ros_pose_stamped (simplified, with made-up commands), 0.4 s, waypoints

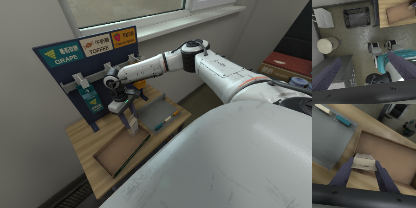R 473 -206 108, -13 -5 -99, -35 94 0, 56. L 257 270 626, 0 0 -100, 0 -100 0, 128. Base. Head -44 47. Camera 128 -55 620, 50 -47 -73, -69 -72 0
right_pose: {position: {x: 0.4734, y: -0.2059, z: 0.1079}, orientation: {x: 0.175, y: -0.982, z: 0.012, w: 0.070}}
right_gripper: {position: 0.0561}
left_pose: {position: {x: 0.2568, y: 0.2699, z: 0.6257}, orientation: {x: 1.000, y: 0.001, z: 0.000, w: 0.000}}
left_gripper: {position: 0.1280}
base: {forward: 0.0000, left: 0.0000, turn_left: 0.000}
head: {pan: -0.760, tilt: 0.816}

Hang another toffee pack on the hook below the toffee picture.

right_pose: {position: {x: 0.4731, y: -0.2064, z: 0.1393}, orientation: {x: 0.175, y: -0.982, z: 0.012, w: 0.070}}
right_gripper: {position: 0.0536}
